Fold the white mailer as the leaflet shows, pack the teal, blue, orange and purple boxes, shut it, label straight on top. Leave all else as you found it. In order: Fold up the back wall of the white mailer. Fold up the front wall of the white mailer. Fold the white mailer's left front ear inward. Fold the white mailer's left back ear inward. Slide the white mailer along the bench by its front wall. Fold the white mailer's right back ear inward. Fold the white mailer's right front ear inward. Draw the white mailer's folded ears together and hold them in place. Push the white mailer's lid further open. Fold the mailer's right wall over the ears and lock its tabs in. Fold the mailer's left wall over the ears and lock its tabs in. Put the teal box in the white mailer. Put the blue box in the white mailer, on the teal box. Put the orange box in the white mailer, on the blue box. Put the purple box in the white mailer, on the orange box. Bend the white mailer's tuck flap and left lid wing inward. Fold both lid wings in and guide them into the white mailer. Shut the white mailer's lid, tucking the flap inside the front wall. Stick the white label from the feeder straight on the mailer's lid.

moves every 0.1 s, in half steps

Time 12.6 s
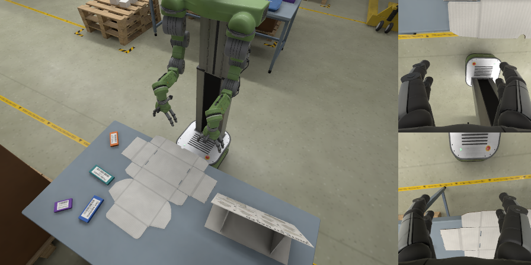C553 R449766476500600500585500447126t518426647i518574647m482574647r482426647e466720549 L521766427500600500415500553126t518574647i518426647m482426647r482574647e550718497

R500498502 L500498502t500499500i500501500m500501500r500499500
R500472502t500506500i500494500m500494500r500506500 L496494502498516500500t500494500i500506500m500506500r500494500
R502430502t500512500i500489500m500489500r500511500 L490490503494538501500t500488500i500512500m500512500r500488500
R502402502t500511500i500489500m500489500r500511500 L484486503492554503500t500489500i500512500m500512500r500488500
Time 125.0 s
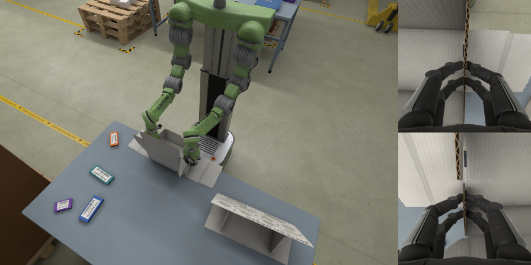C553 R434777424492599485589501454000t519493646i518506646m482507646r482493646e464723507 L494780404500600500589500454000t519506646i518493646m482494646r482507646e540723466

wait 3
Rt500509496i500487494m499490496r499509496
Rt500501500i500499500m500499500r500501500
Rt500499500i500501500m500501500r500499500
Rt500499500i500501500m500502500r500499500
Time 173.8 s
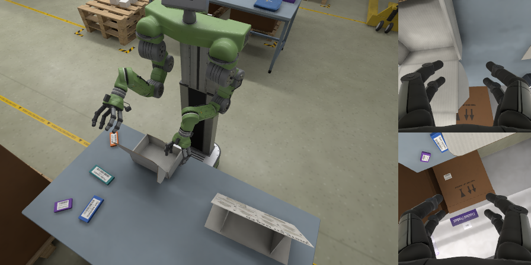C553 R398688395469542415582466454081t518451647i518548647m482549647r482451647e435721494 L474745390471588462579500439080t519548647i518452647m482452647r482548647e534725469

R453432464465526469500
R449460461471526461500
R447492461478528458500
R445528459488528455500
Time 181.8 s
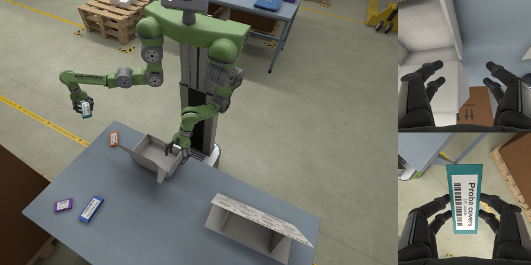C553 R319763490500600499408499461050t518468646i518534646m482533646r482468646e396706502 L473745391471588462579500439080t519548647i518452647m482452647r482548647e534724469

R523486623502522500500
R529486623502522500500
R535484622502520500500
R536486612502518498500
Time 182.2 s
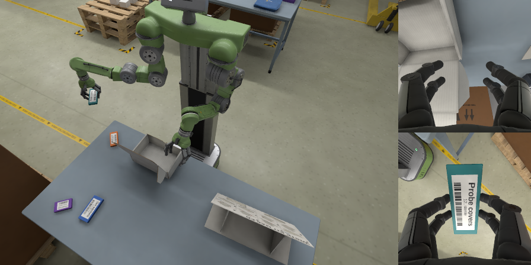C553 R325760521500600499402499478050t518468646i518534646m482533646r482468646e401706512 L473745391471588462579500439080t519548647i518452647m482452647r482548647e534724469

R524492570502512498500
hold
R502498500
hold
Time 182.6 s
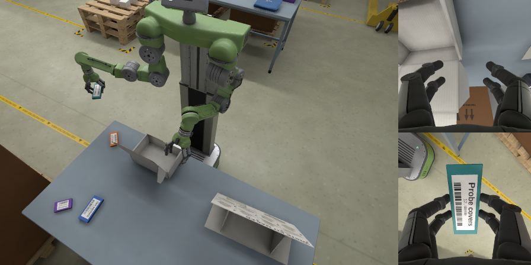C553 R327759530500600500401500483050t518468646i518534646m482533646r482468646e402705514 L473745391471588462579500439080t519548647i518452647m482452647r482548647e534724469

hold
hold
hold
R504496498
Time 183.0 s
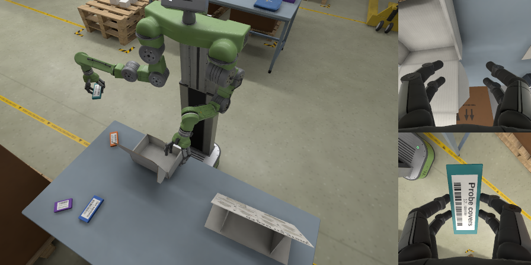C553 R327759530500600500401501483050t518468646i518534646m482533646r482468646e402705514 L473745391471588462579500439080t519548647i518452647m482452647r482548647e534724469

hold
hold
hold
B497501500
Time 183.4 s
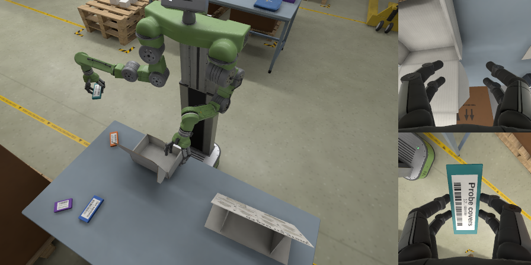C553 R328759529500600500401501483050t518468646i518534646m482533646r482468646e402705514 L473745391471588462579500439080t519548647i518452647m482452647r482548647e534724469

B486506500
R504498502 B472512500
B460517500
B452521501
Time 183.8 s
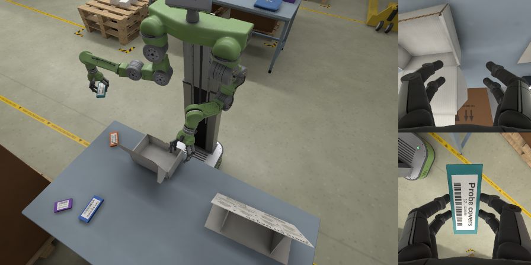C553 R335760536501600501401501483050t518468646i518534646m482533646r482468646e412705522 L481746397471588462579500439080t519548647i518452647m482452647r482548647e544724477

R509492507498502502500 B449523501
B450522500
R497502494500500500500 B457518500
B468513501
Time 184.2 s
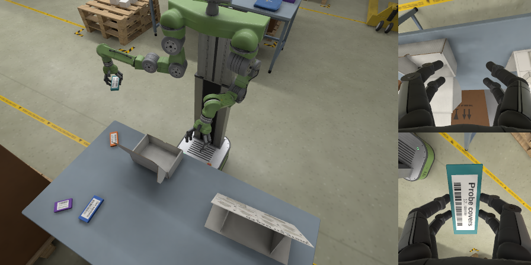C553 R355758552500600499401500483050t518468646i518534646m482533646r482468646e429705536 L502745413470587461579500439080t519548647i518452647m482452647r482548647e561724491

B482508500
hold
hold
hold
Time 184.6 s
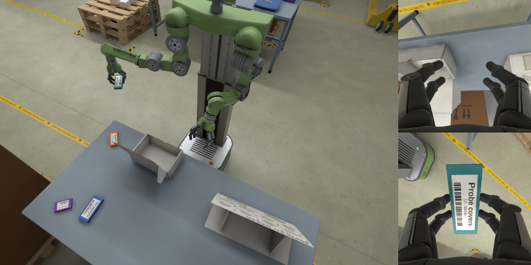C553 R359759555500600500401500483050t518468646i518534646m482533646r482468646e433705539 L505745416470587461579500439080t519548647i518452647m482452647r482548647e565724494

hold
hold
hold
hold
